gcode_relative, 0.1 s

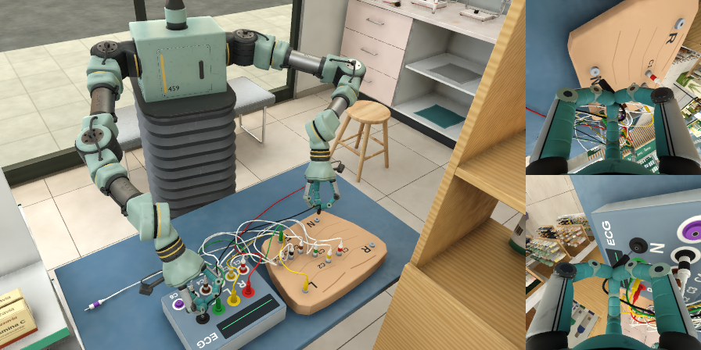R 769 -130 122, 46 31 -83, -83 48 -28, 1, tips 0 -9 132, 6 3 129, -8 6 132. L 547 286 109, 45 -13 -88, 67 71 24, 1, tips 0 10 132, 6 -3 129, -8 -6 132. Base. Camera 1313 -240 929, -73 32 -61, 37 93 4

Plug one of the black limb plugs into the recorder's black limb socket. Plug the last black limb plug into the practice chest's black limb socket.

T1 G91 G1 X-0.5 Y-0.3 Z0.1 A0.0 B0.0 C0.0 S0.0
T2 G91 G1 X0.0 Y0.0 Z0.0 A0.0 B0.0 C0.0 S0.0
